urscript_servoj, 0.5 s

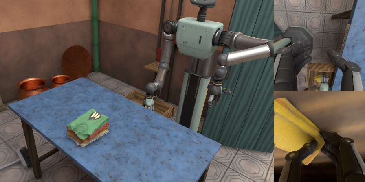R joints 2 2 -26 87 36 -88 -92, 446 -140 700, 2 -6 -100, 15 99 -6, 8, tips 0 -14 145, 23 12 147, 0 12 147, -23 10 147. L joints 113 66 -128 130 -72 -3 -31, 379 329 963, -1 1 -100, 100 -2 -1, 36, tips 0 28 145, 23 -26 146, 0 -26 147, -23 -26 146. Torso joints 806. Base. Camera 1685 686 1716, -70 -53 -48, -63 77 6
servoj([0.0332, 0.0299, -0.4497, 1.5190, 0.6317, -1.5333, -1.6013]) # right
rq_move(238) # right
set_thumb([0.000, -0.014, 0.145]) # right
set_index([0.023, 0.012, 0.147]) # right
set_middle([0.000, 0.012, 0.147]) # right
set_ring([-0.023, 0.010, 0.147]) # right
servoj([1.9739, 1.1548, -2.2357, 2.2602, -1.2551, -0.0555, -0.5457]) # left
rq_move(182) # left
set_thumb([0.000, 0.028, 0.145]) # left
set_index([0.023, -0.026, 0.146]) # left
set_middle([0.000, -0.026, 0.147]) # left
set_ring([-0.023, -0.026, 0.146]) # left
set_torso([0.806])
set_base([0.000, 0.000, 0.0000])

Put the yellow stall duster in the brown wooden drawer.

servoj([0.0314, 0.0290, -0.4439, 1.5188, 0.6288, -1.5313, -1.6043]) # right
rq_move(255) # right
set_thumb([0.000, -0.005, 0.142]) # right
set_index([0.023, 0.007, 0.145]) # right
set_middle([0.000, 0.006, 0.145]) # right
set_ring([-0.023, 0.003, 0.145]) # right
set_index([0.023, -0.026, 0.147]) # left
set_base([0.000, 0.000, 0.0002])
